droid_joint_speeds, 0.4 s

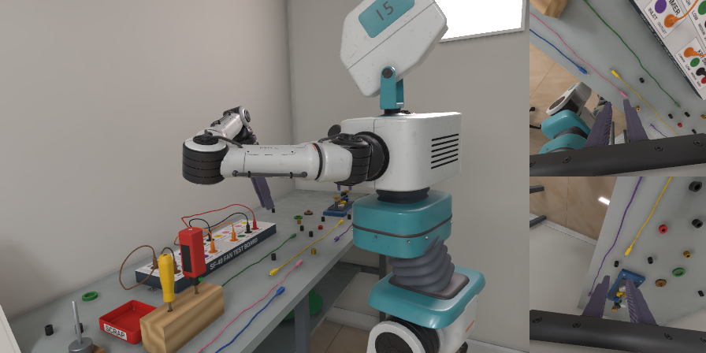R joints 103 51 -100 121 73 -106 -54, 442 -314 1015, 23 -46 -86, 86 51 -4, 33. L joints 100 65 -81 119 117 -93 127, 347 214 1069, -11 -27 -96, 93 -37 0, 24. Torso joints 390. Base. Camera -402 911 1324, 72 -67 -17, -69 -73 -6

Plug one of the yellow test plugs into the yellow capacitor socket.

[-0.07, -0.34, -0.82, 0.32, -0.89, 0.26, 0.48, 0.74, 0.01, -0.01, 0.00, -0.01, 0.01, -0.01, 0.01, 0.81, -0.004, 0.000, 0.000, 0.000]
